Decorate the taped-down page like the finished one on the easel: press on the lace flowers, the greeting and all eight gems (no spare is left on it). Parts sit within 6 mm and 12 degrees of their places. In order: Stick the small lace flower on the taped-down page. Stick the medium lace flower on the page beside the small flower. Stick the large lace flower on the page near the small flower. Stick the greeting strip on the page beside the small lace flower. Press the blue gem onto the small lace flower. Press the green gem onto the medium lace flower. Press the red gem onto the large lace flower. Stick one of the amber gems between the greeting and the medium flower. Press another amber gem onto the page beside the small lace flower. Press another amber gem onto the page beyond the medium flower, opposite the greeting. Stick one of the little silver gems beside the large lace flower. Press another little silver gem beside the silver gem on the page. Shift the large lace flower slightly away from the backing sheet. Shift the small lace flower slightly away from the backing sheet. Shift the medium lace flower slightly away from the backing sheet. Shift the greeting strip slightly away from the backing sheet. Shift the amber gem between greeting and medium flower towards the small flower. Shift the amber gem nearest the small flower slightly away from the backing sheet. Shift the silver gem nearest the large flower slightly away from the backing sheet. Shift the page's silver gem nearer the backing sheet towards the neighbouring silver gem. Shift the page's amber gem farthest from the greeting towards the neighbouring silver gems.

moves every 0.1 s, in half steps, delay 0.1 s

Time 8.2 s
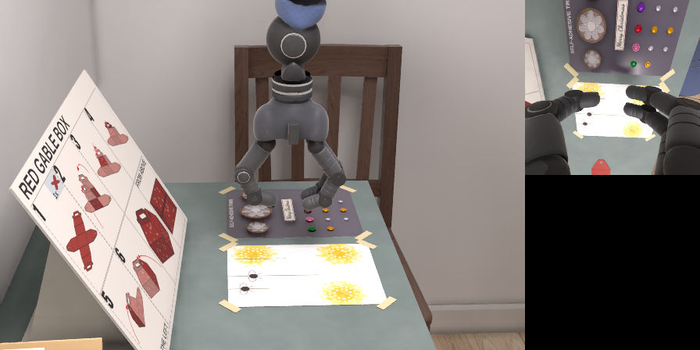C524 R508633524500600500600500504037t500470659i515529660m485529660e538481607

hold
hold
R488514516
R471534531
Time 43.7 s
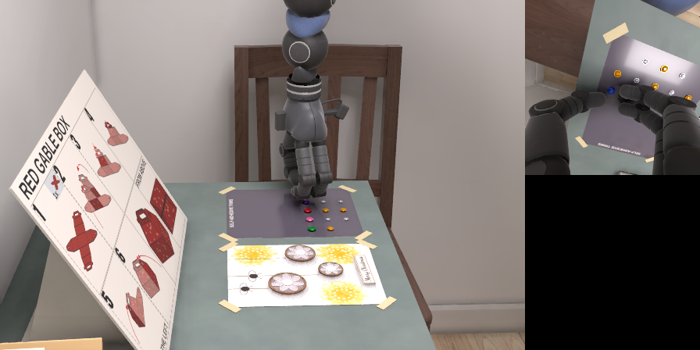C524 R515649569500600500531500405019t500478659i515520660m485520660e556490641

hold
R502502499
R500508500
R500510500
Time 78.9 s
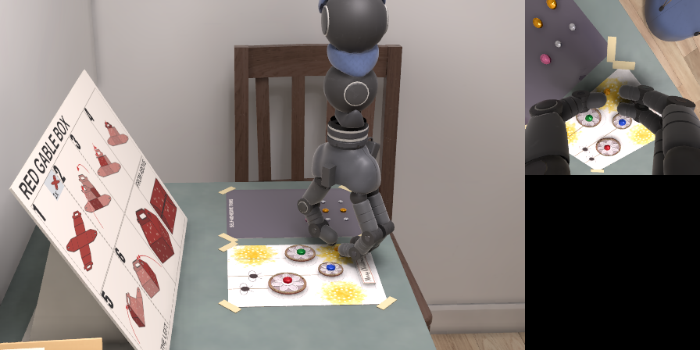C524 R529649518500600500574500433016t500479658i515519660m485518660e531487596

hold
R502502499t500500501
hold
Rt500500502
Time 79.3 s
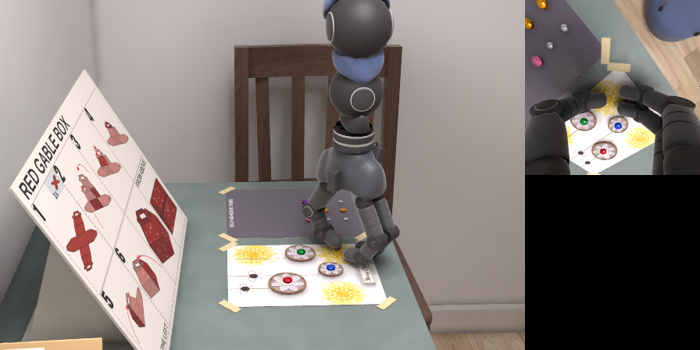C524 R530650517500600500574501433016t500480657i515519660m485518660e530487594

R504500499
R504490499t500499503
R503480503
R497472521500506500500
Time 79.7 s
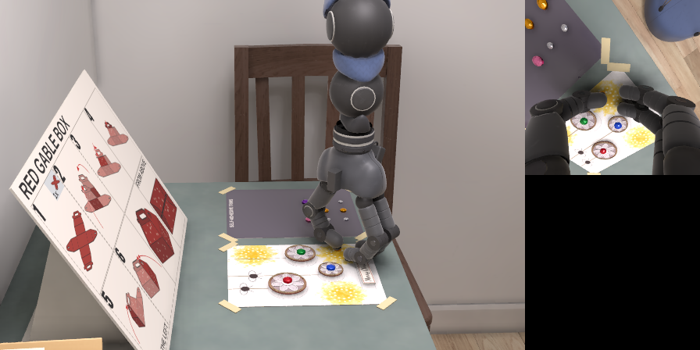C524 R531650517500600500574501433016t500480659i515519660m485518660e530487594

R494468541500512500500t500500499
R490474563500518500500
R486482578500522500500
R487492582500524500500e540510587
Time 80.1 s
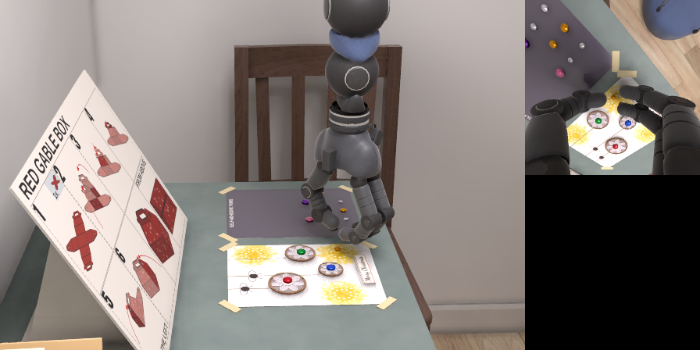C524 R529644525500600500569500427016t500480659i515519660m485519660e536487608

R487500582502524499500e536490559
R486508578502524501500e533510564
R487516574502522501500e529532571
R491522560502516499500e520530551
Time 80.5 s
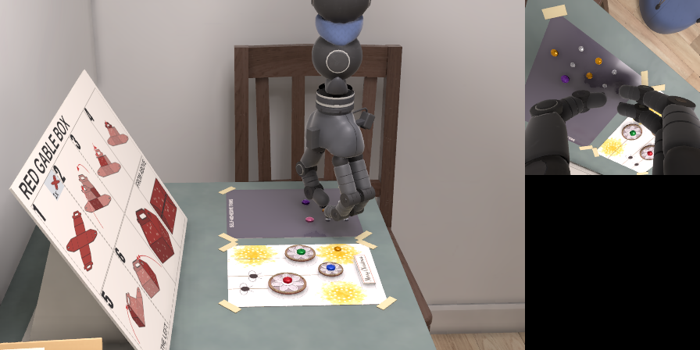C524 R526645543500600499555499416016t500480659i515519660m485519660e545488625

R494518541502512499500e509518527
R499512521e503510512
hold
R502496499501500502500
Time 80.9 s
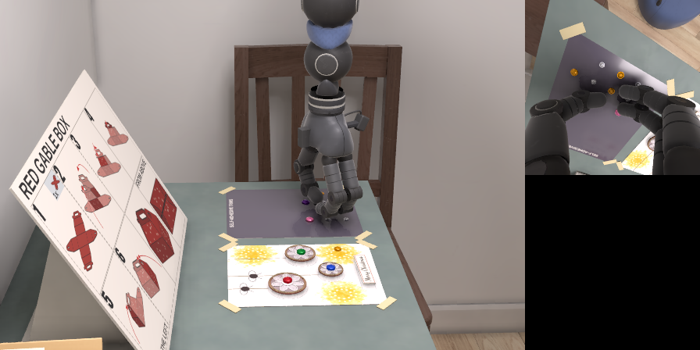C524 R524649553501600500547499411016t500479659i515519660m485519660e548492632

hold
hold
R502502499
R500508500
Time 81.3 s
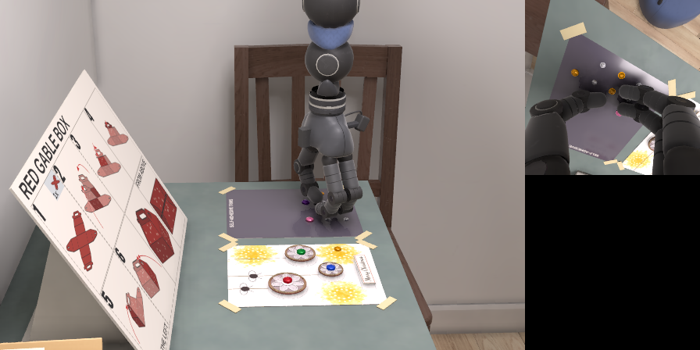C524 R524649553500600500546500411016t500479659i515519660m485519660e548492632

R500510500
R500506500
R502502499
hold
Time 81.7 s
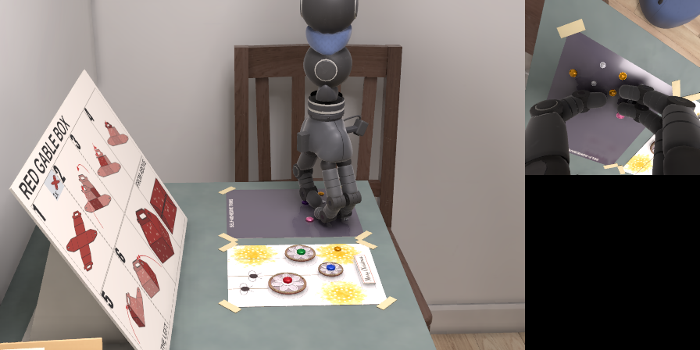C524 R524651553500600500546500411016t500480658i515519660m485519660e547494632

hold
Rt500505500i500496500m500496500
hold
Ri500496500m500496500
Rt500504500i500496500m500496500
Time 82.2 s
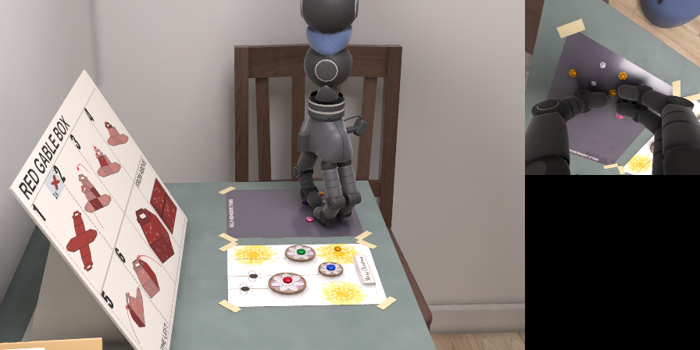C524 R524651553500600500546500411011t500483658i515516660m485516660e547494632

Ri500496500m500496500
Rt500503500i500496500m500496500
Rt500503501i500496501m500496501
Rt500498500i500501500m500496500
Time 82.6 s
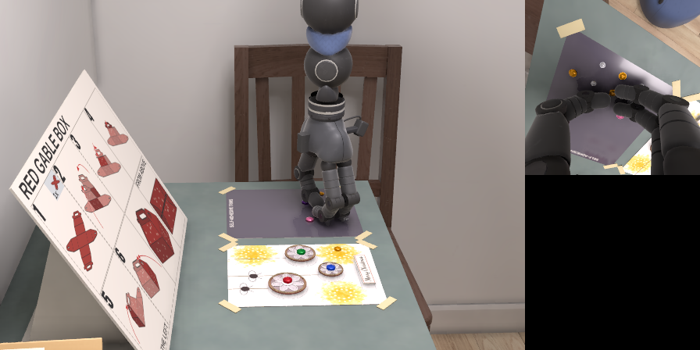C524 R524651553500600500546500411003t500486658i515512660m485512659e547494632

Rt500499500i500499500m500501500
Rt500502498i500498498m500500499
Rt500504498i500497499m500499499
Rt500505498i500496499m500498499
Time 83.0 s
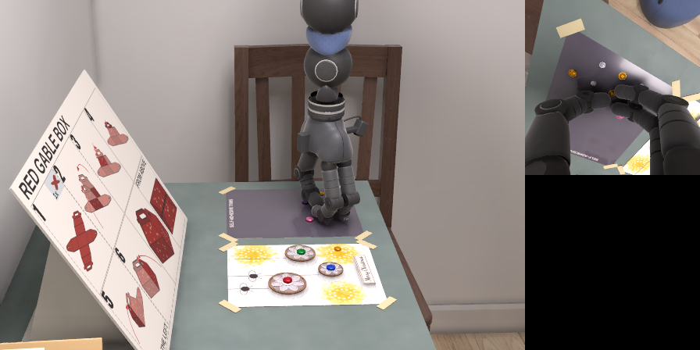C524 R524651553500600500546500411002t500486658i515512660m485509659e547494632

Ri500496498
R502498499i500495498m500498499
R502496499
R502494499
hold
R502492499
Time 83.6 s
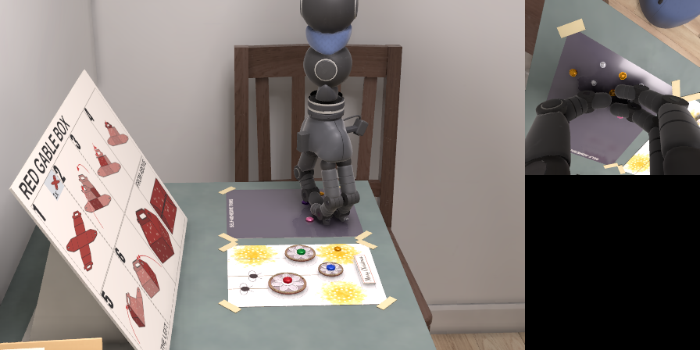C524 R524651553500600500546500411001t500487658i515513660m485507658e547494632

R502490499
R502488499
R502486499
R502480499
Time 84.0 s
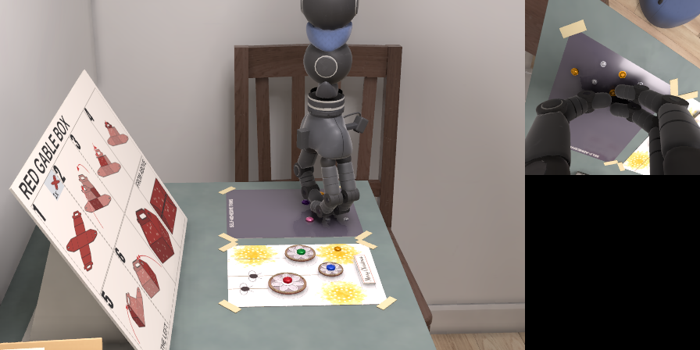C524 R523649553500600500547500411001t500487658i515513661m485507658e548493632

R504480499
hold
hold
hold
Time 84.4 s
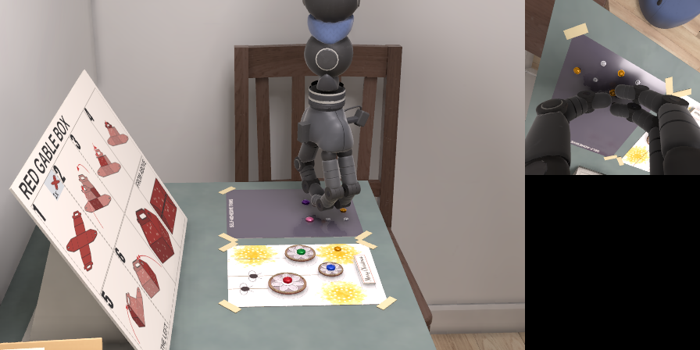C524 R524647553500600500547500411001t500487658i515513661m485507658e549490632

R502496501
hold
R502496499t500504498i500493497m500499500
hold
hold
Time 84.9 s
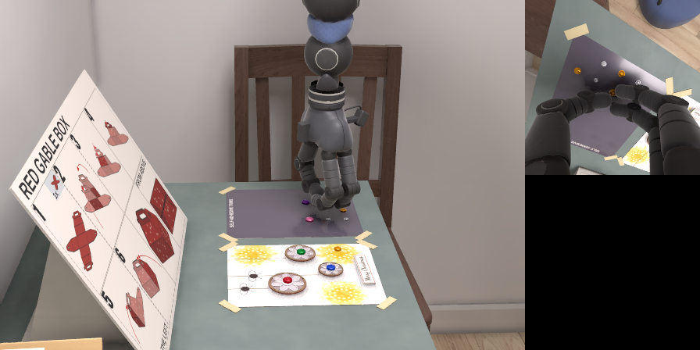C524 R524647553500600500547500411000t500487658i515513661m485507658e549490632

R502498499
hold
hold
R502490477
R504484451t500504499i500494497
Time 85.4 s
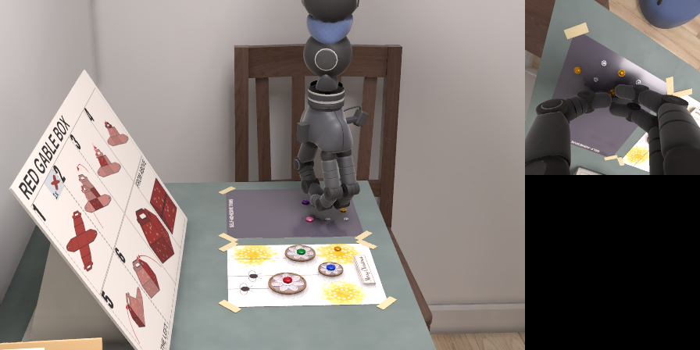C524 R523647553500600500547500411000t500487658i515513661m485506658e549491632

R505484432t500503499m500501501e467522468
R506486428i500495497e463516454
R505488424t500502499m500502501
R506488420
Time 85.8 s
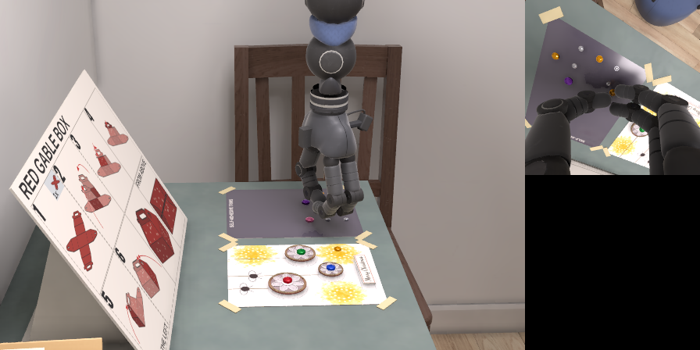C524 R524644540500600500546500411000t500487659i515512661m485507659e542492624

R506488414
R506492407t500502499i500496498
R505498401
R504504400
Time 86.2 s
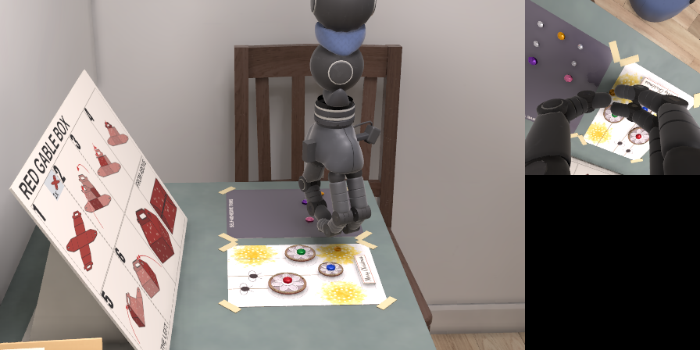C524 R524643522500600501547501411001t500487659i515512661m485508659e534487604

R505506401
R504510408
R505516418
R504520439e481526443
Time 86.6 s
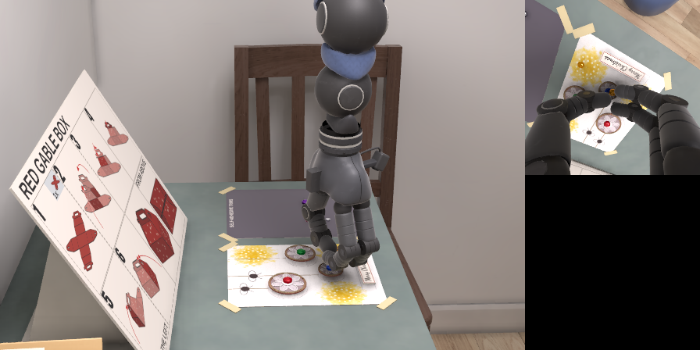C524 R525645500500600501547501411001t500487659i515512661m485508659e527484580

R504518462e484532469
R502514483e489524490
R501508496e495514495
R502504499e496512501
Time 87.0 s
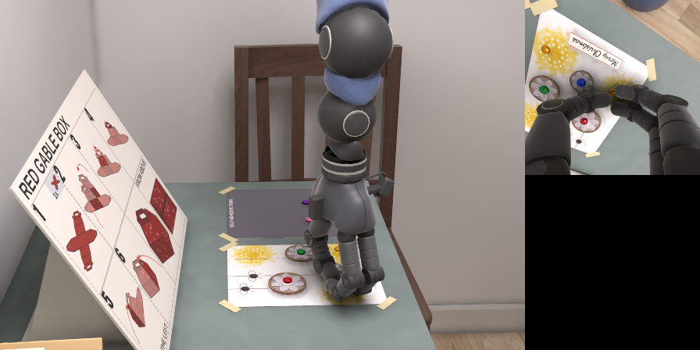C524 R525649490500600500546500411001t500487659i515512661m485508659e524488570

R502500499e497510503
Re498508501
hold
hold
hold
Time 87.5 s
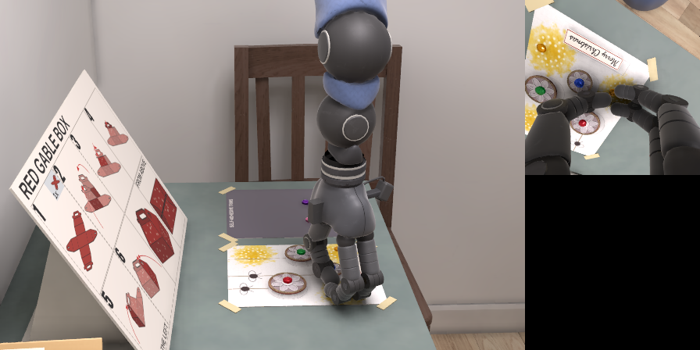C524 R525650490500600500547500411001t500487659i515512661m485508659e524489569

hold
R504496501
R505496503
hold
hold
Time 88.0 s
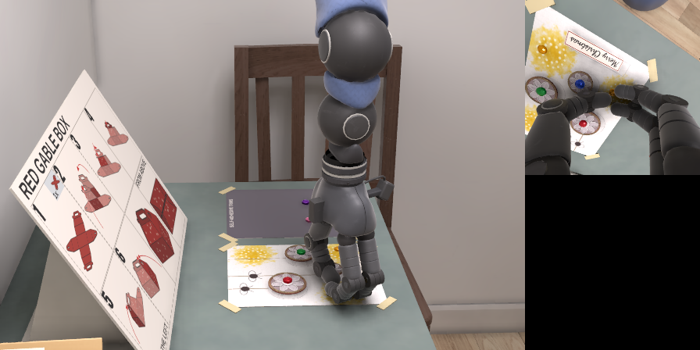C524 R525650491500600500547500411001t500487659i515512661m485508659e524489570

hold
R501498498
R501498496t500501499i500498499
Ri500499500
Rt500499500i500501500m500501500
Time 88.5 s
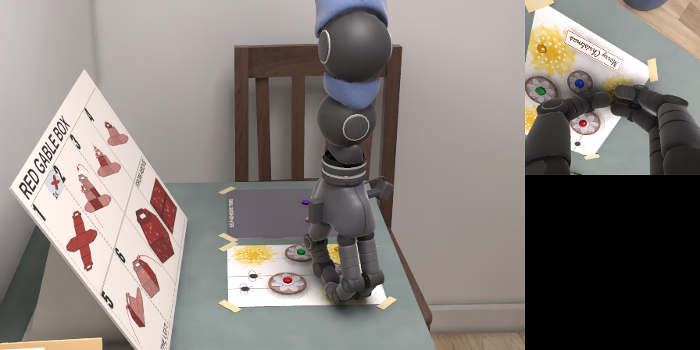C524 R525651490500600500547500411001t500487659i515512661m485508659e524489570

Rt500498500i500502500m500503500
Rt500496500i500504500m500504500
Rt500493500i500506500m500509501
Rt500495500
